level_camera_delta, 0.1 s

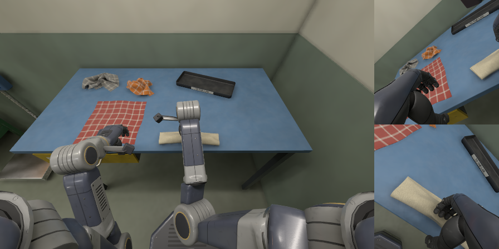R -11 550 342, 1 95 -31, -1 31 95, 49, tips 15 14 125, 21 79 125, 4 79 125, -13 80 122, -27 82 109. L -248 486 286, -1 99 17, 8 17 -98, 60, tips 15 -9 124, 21 -84 125, 4 -84 125, -13 -85 121, -28 -87 109. Base. Head 0 52. Camera 1464, 0 79 61, 100 0 0

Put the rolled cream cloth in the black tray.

R500503505499500500503t500500500i500504500m500501500r500500500l500500500 L500500500500500500499t500500500i500500500m500499500r500500500l500500500 B500500500
